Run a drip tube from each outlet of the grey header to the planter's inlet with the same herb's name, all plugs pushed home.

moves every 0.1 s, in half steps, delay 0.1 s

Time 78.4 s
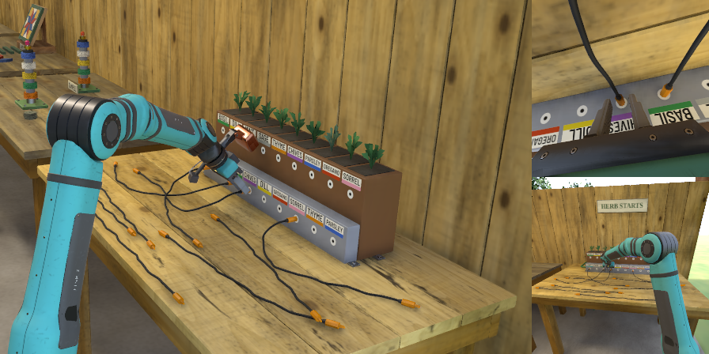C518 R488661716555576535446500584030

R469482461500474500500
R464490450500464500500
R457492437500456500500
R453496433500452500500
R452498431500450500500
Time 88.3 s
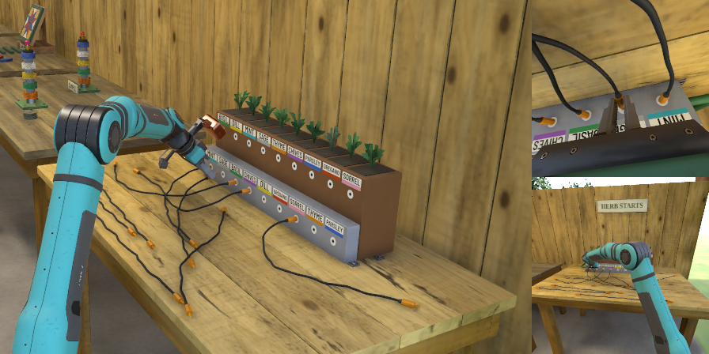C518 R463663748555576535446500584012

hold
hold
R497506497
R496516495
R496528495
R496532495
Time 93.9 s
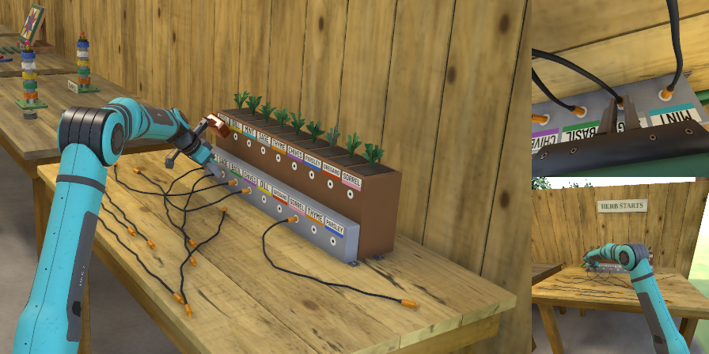C518 R468663751557574536447500585012

R511496506503500497500
R500494500502500499500
R497494499
hold
hold
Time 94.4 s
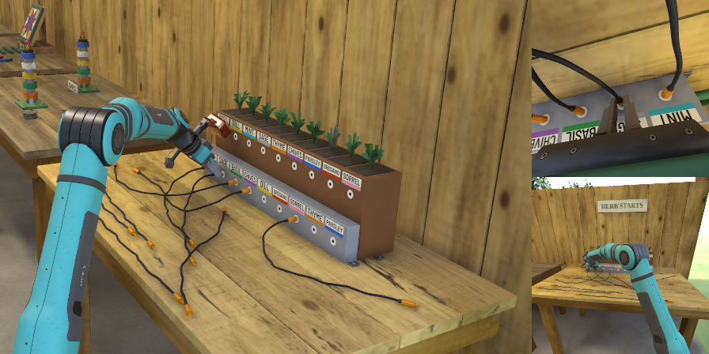C518 R468663751557574536447500585012

hold
R509496501505500491500
R514500503509498485500
R525500507510498483500
R531500511509498485500
R531500511
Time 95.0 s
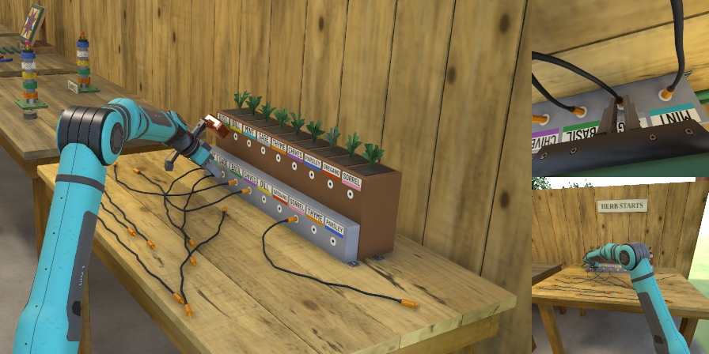C518 R468663751560570538446500584012

hold
hold
R518498508
R505496502501500497500
R492496497500500500500
R491494495499500503500
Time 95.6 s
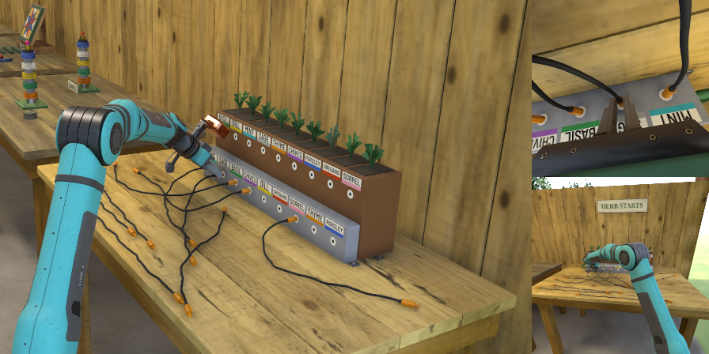C518 R469663751561569539446500584012

R493494494
hold
hold
hold
R497494497500500500500 B500500500
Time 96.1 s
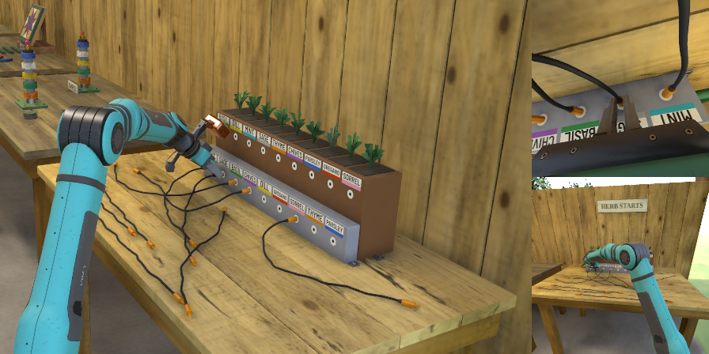C518 R469663751560570539446500584012

hold
hold
hold
R498494496500500500518
hold
hold
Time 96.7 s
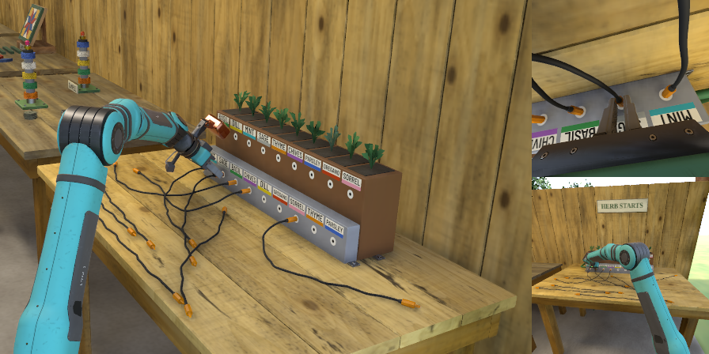C518 R469663751560570539446500584019

R499498498
R496494495
R488480487
R480468478
R476464469500494500500
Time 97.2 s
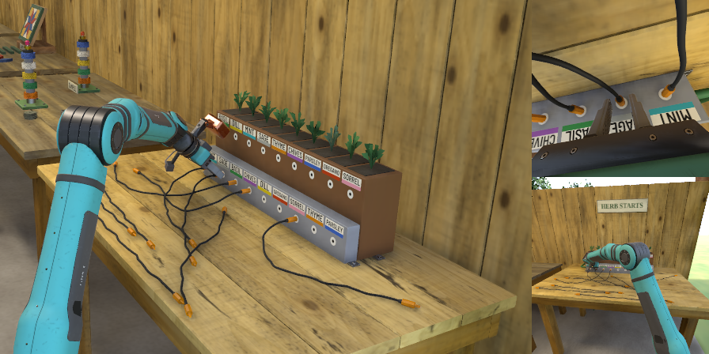C518 R468663751560570539446500584030

R474472457500484500500
R472482436498472501500
R469490413499462503500
R465494398497456503500
R466498389497452503500
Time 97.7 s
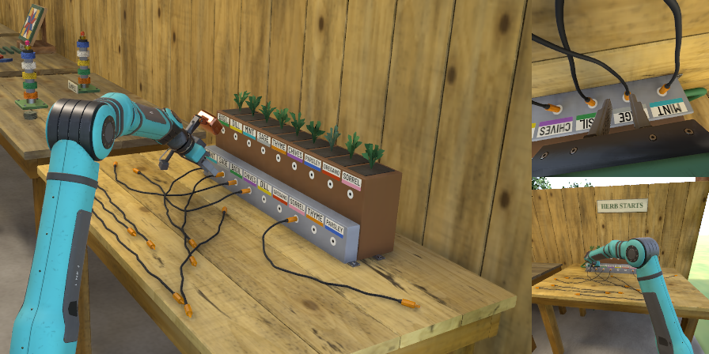C518 R463658742555570545436501577030

R471500387497450503500
R483500390497450503500
R495500398497454503500
R508500413497458503500
R515500425496462502500
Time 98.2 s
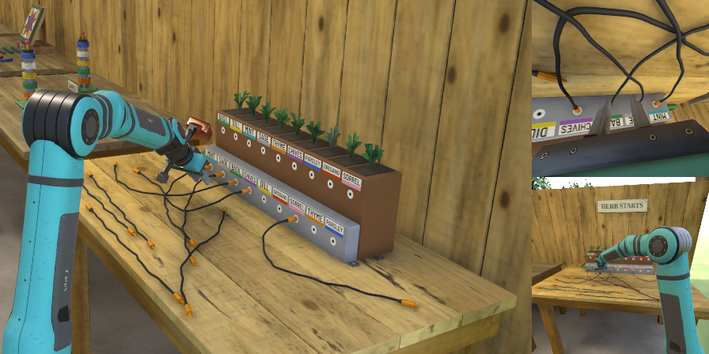C518 R458658722538572558416500554030

R521500435496466502500
R526498442498466501500
R531498444498468501500
R536498446498466501500
R542500444496466502500
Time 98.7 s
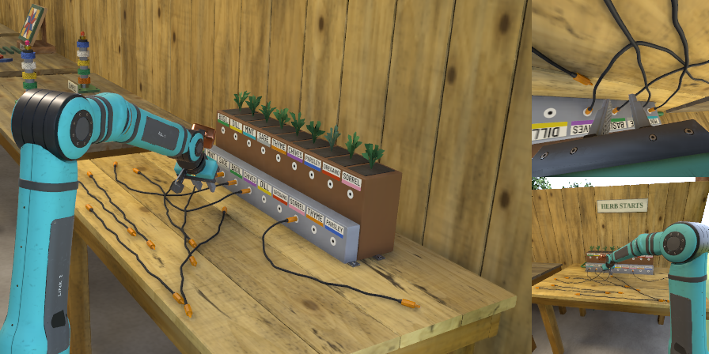C518 R463659707520574565404500529030

R551500445496462502500
R554498446498462501500
R548498454498468501500
R536498466500476500500
R520496481
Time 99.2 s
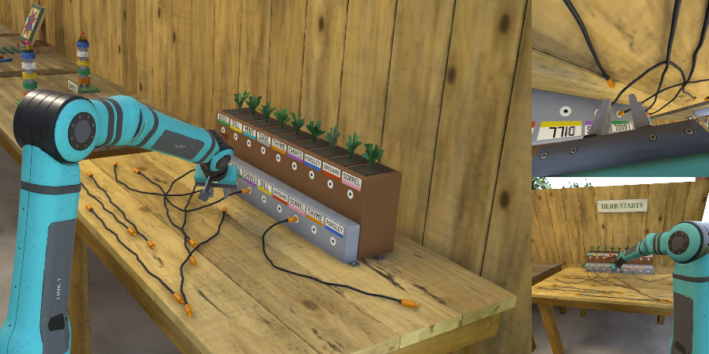C518 R473660697503575566400500505030

hold
hold
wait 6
R497498497
hold
hold
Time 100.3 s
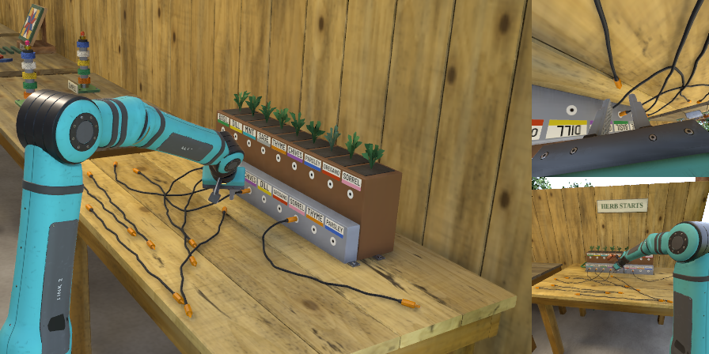C518 R475660695499575566400500499030

hold
R499508503500500500496
R499520509
R500538517
R501546519500502500500
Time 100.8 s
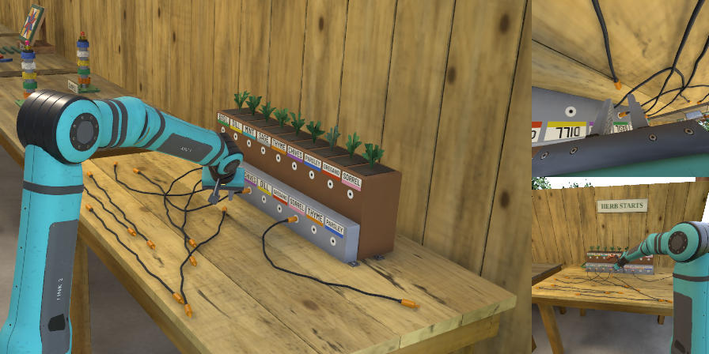C518 R475661695499575566400500499026

R502546516
R500538511
R500530506
R500526504
R499518503
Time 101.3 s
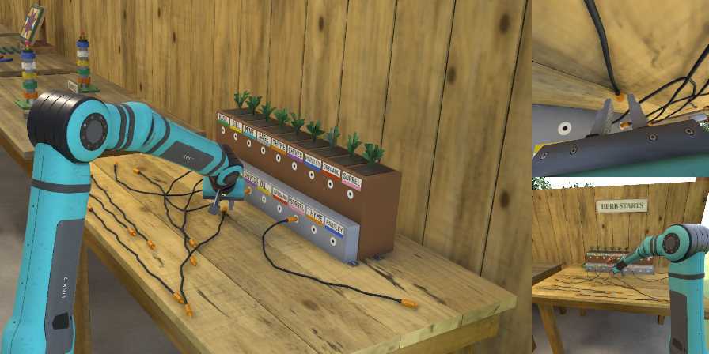C518 R475670699500575566400500500026

hold
hold
hold
R499498498500500500474
hold
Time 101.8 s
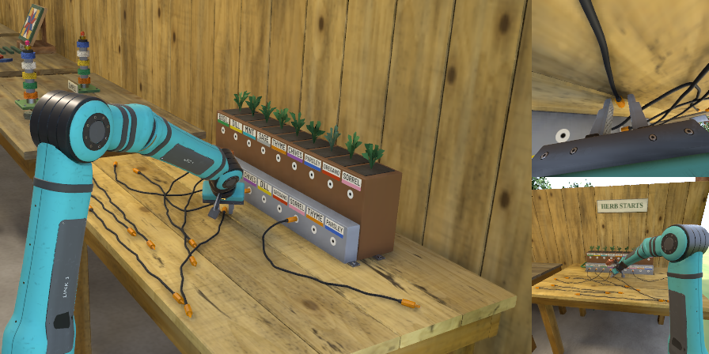C518 R475672699500575566400500500026

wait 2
R499496498
R500482494
R501466487
R505446470
R509432458
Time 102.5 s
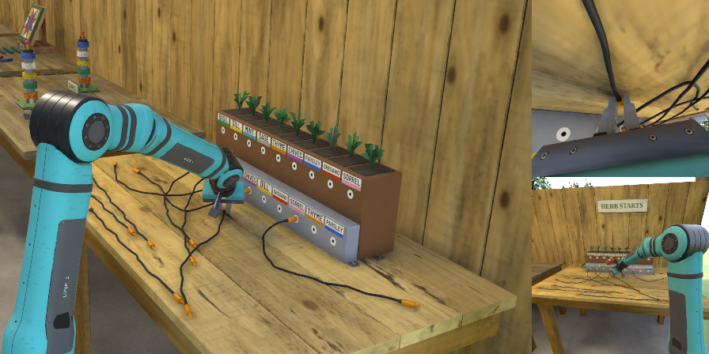C518 R476670699500575566400500500012

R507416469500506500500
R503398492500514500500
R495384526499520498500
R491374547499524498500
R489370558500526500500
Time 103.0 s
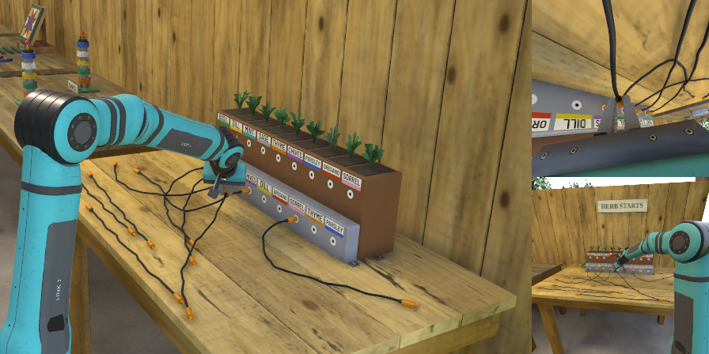C518 R477654695503575565400500506012

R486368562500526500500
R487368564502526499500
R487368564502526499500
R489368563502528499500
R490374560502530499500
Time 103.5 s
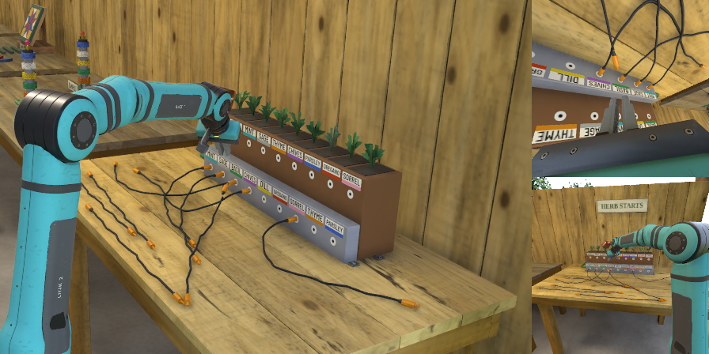C518 R474629708515576563403500523000

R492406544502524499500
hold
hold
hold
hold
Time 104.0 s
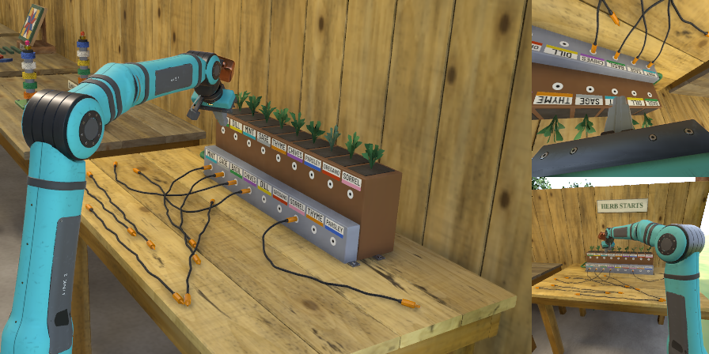C518 R473612716524576561407500537000

R498500496500500500527
R496512495498496501500
R493532492496492502500
R488562487493486503500
R485588484491480504500
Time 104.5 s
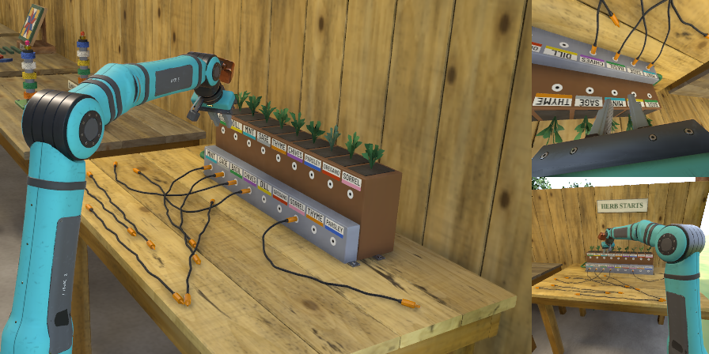C518 R473614716523576561407500536027

R480610482488474503500
R477622481486472503500
R476628479486470503500
R476628477484470504500
R476622479486472503500
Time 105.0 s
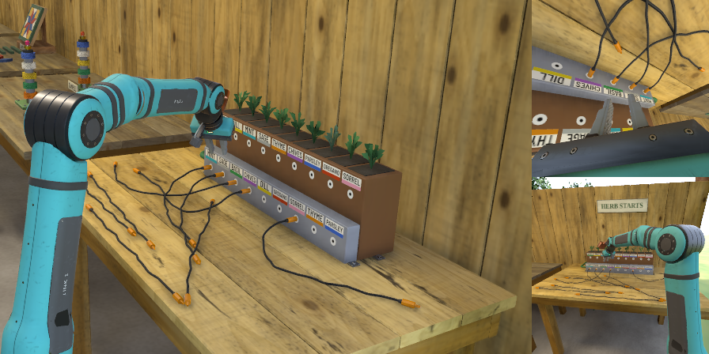C518 R469635713512581557402501520027

R479612480486474503500
R483588485488480503500
R488564487492486501500
R493534492496492500500
hold
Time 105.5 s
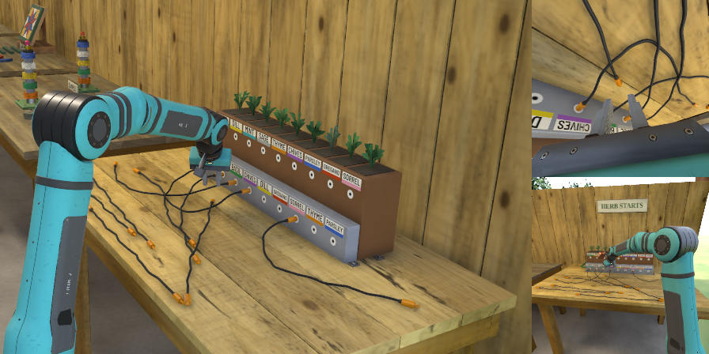C518 R465657710501586551400500503027

hold
hold
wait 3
R501508502500498500500
R500522506498498501500
R501538513
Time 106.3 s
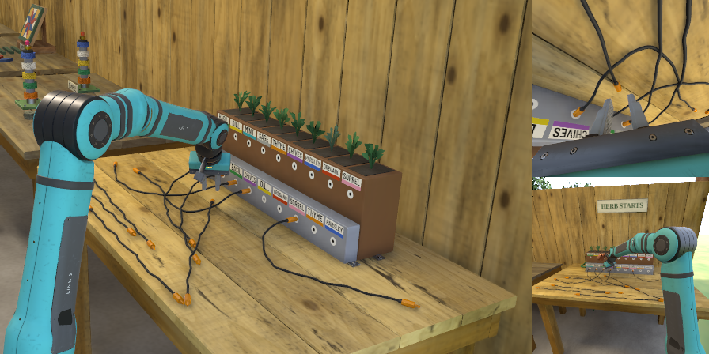C518 R465660710501586550400500501027

R500546517496496500500
R500544515
R500538511
R500530504
R499524503
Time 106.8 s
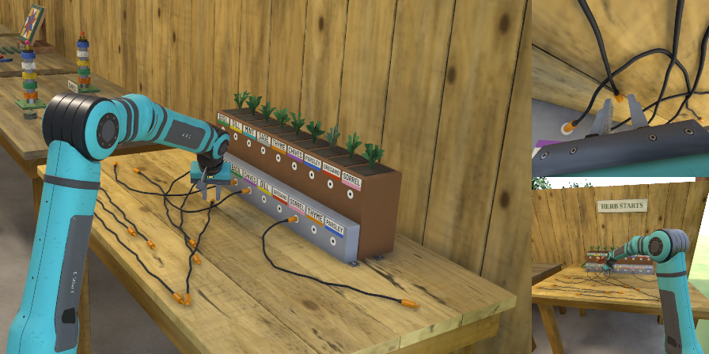C518 R465669713500588548400500499027

hold
R498506501
hold
R499498498500500500473
hold
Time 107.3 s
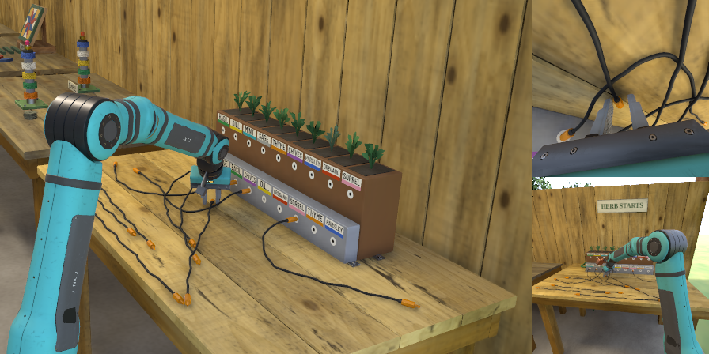C518 R465672713500588548400500499027

hold
hold
R499492498
R499478498
R499458498
R498428501
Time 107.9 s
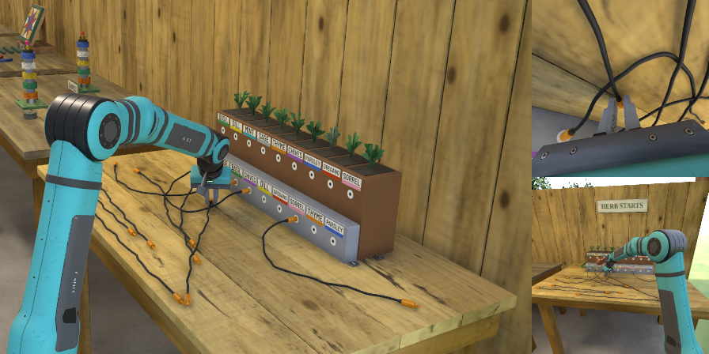C518 R465671714500588548400500499012

R497404503502502499500
R495386519503508501500
R492374538504516500500
R488370557504522500500
R484368567506526500500
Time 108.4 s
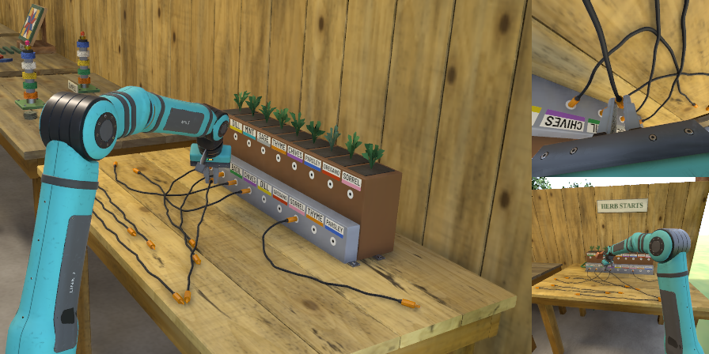C518 R465653716501587549400500503012

R484368571508528499500
R484368573508530499500
R487368570507532497500
R493374563507536497500
R504404537509542496500
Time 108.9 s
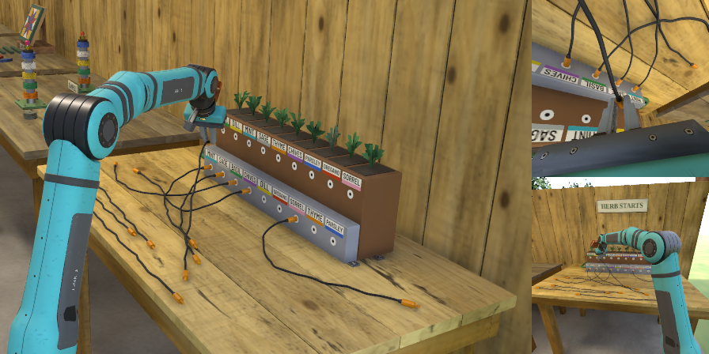C518 R462628730511585551402500522012

R517442506511548495500
R532498463511548495500
R545544430509544494500
R549578409507538495500
R550592400505532496500
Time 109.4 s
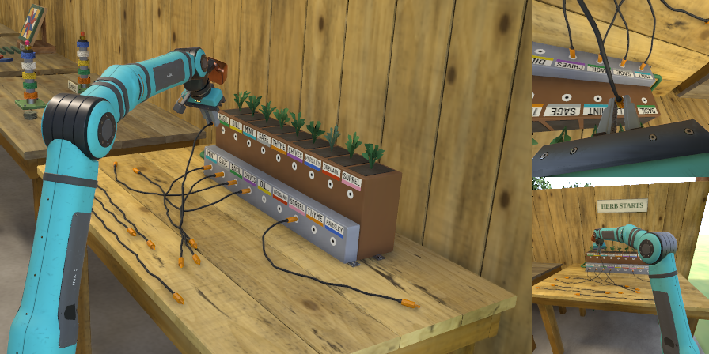C518 R466619731529582550414499550012

R548598401505530496500
R548600401504528494500
R548600401502528495500
R547600399502528495500
R548600401503530497500
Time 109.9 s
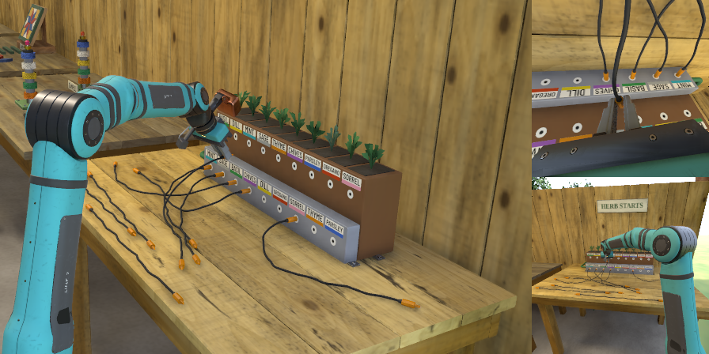C518 R476638712542579546426500568012

R550600404505532496500
R555592424503530497500
R559580448502526495500
R557556481500518496500
R553536502501514497500
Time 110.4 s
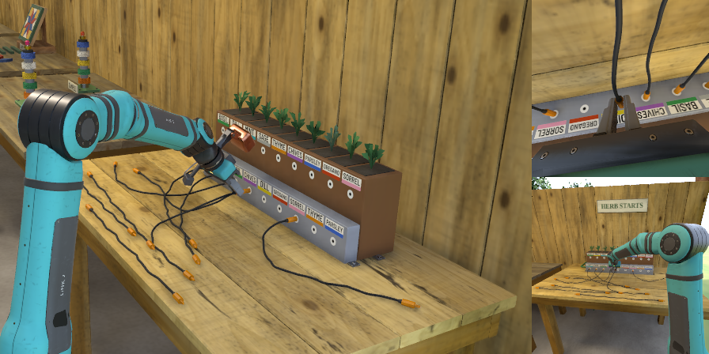C518 R487658696552576538441499581012

R543514515
R533502517
R522498511
hold
hold
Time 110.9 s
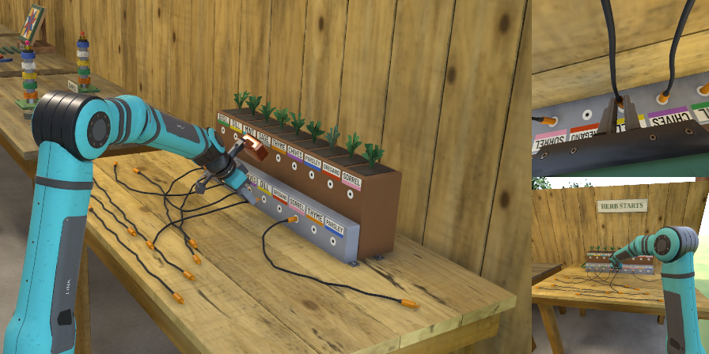C518 R496663698555576535447500585012

hold
hold
R503498501
R508498503499500498500
R511498506
R514498507
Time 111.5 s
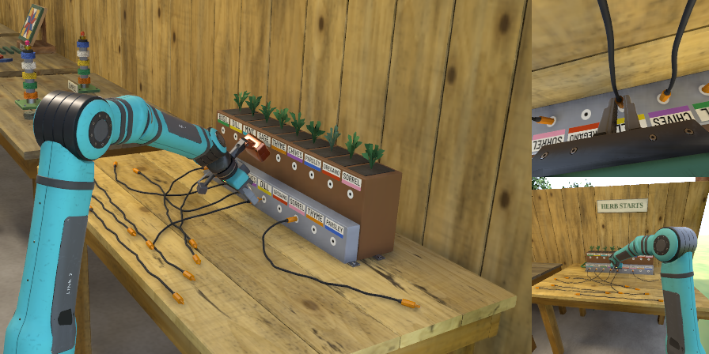C518 R497663698555576535446500584012

R516498507502500499500
R515498505
R517496506503500497500
R520496507
R522496511504500494500
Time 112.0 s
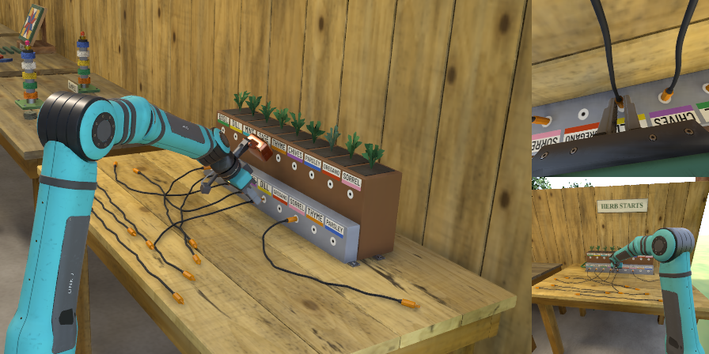C518 R499664699555576535446500584012

R521496509
R526498511504500494500
R529498514505500491500
hold
R522498511
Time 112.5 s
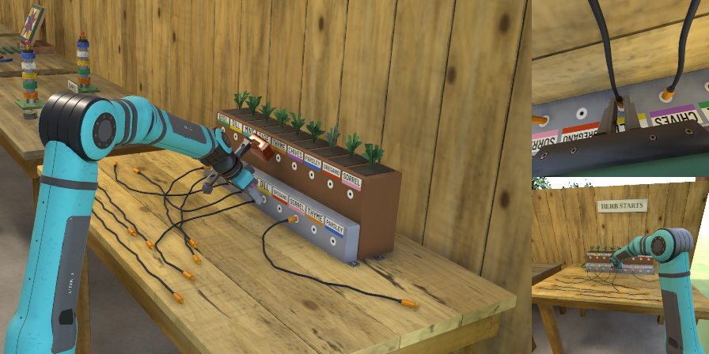C518 R500664700555576535446500584012

R507496501501502497500
R496494495500502500500
R493494494
R495494493500500500500
hold
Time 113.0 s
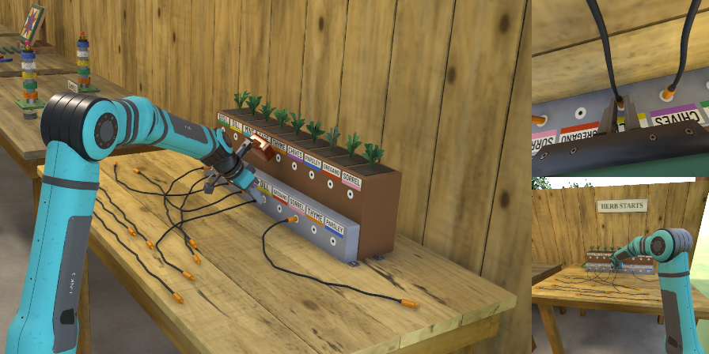C518 R501664701556575536446500584012

hold
R498494494500502500500
hold
hold
R499494498
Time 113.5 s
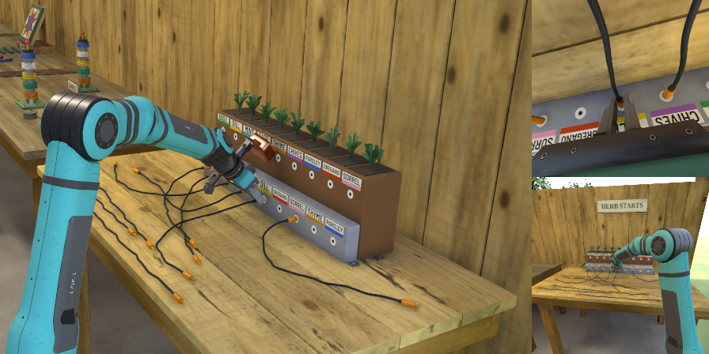C518 R501664701555575536446500584012

hold
hold
R499494498500500500518
hold
hold
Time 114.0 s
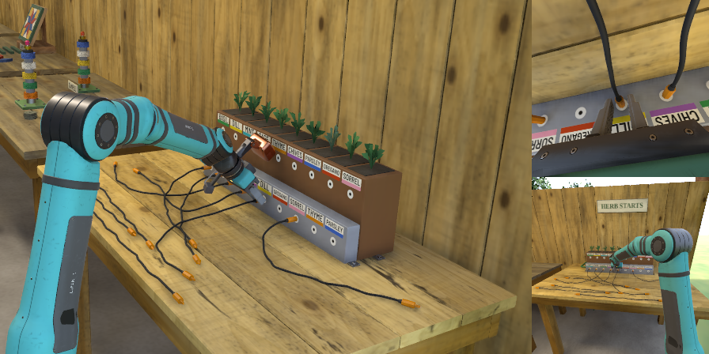C518 R500663701555575535446500584030

hold
R493490494
R487476488
R478466479500504500500
R476466469500508500500
R471474451500518500500
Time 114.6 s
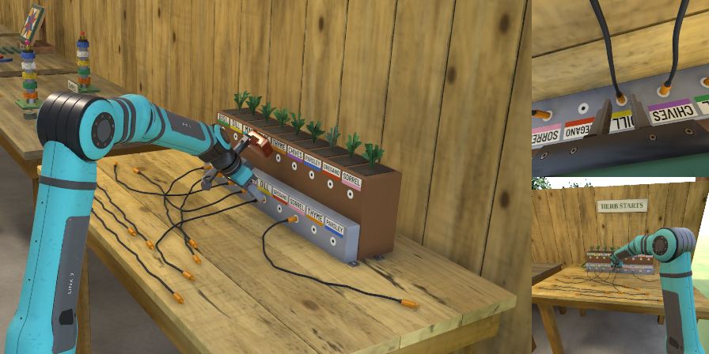C518 R498660699556575535447500585030

R467484429500530500500
R458492407500540500500
R452498392500546500500
R450498387500548500500
R450500382500550500500
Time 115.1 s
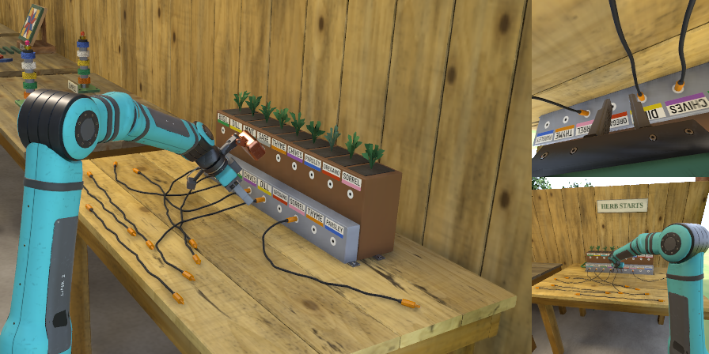C518 R491658684562575522467499594030

R450500382500550500500
R449500380498550501500
R449500380498550501500
R449500380498552501500
R447502381498552501500
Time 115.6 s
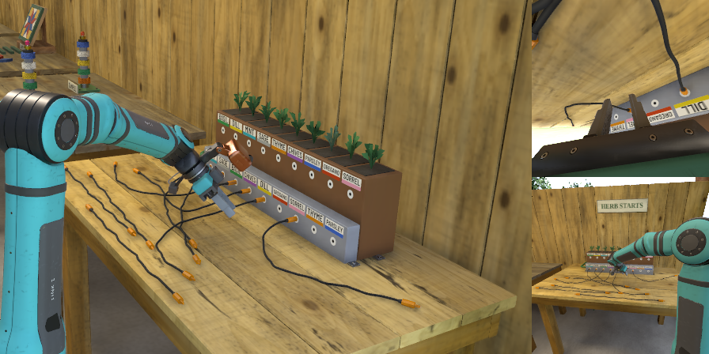C518 R482658660566575500500499600030

R447500381498552501500
R449500380498550501500
R449500380498550501500
R449500380498550501500
R447500381498552501500
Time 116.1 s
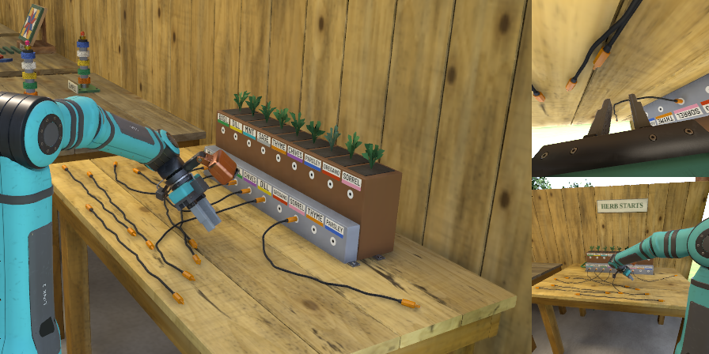C518 R472659637562575478534499594030

R447500381498552501500
R447500381498552501500
R449500385499550503500
R451500390501548502500
R457500405499540503500
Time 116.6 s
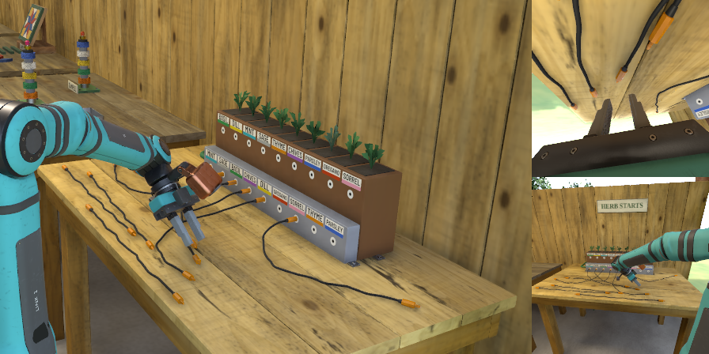C518 R462659614551575458564499577030

R468500427498532501500
R478500451498520501500
hold
hold
R498498496500502500500
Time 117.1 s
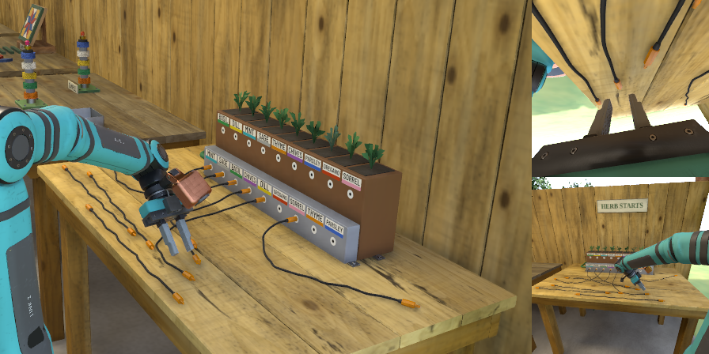C518 R457660602542575450577500564030

R499498498
hold
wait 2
R503510492
R508522488
R513538479
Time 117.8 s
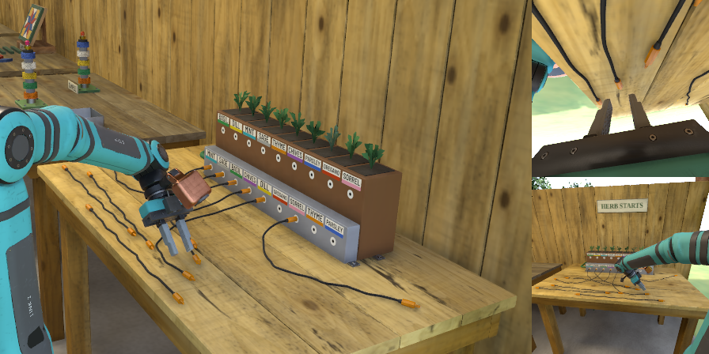C518 R457660602542575450577500564030

R517546478
R515546479
R511540485
R506532489
R503526492
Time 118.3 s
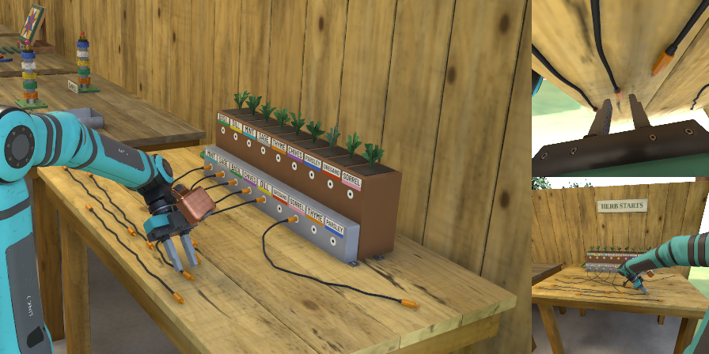C518 R460668599542575449577500564030

R500516496
hold
R499502498
hold
R499500498500500500470
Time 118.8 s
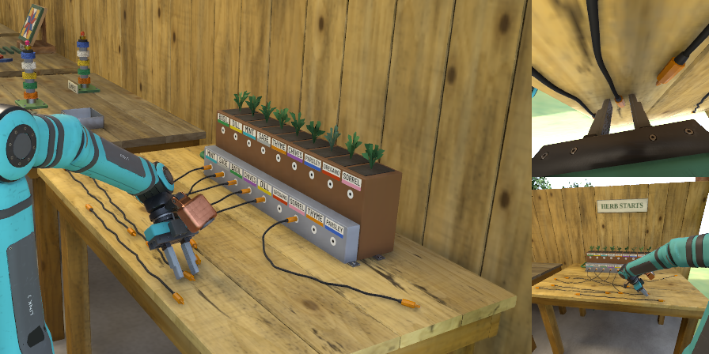C518 R461672598542575449577500564030

hold
hold
hold
R500492500
R500478506500498500500
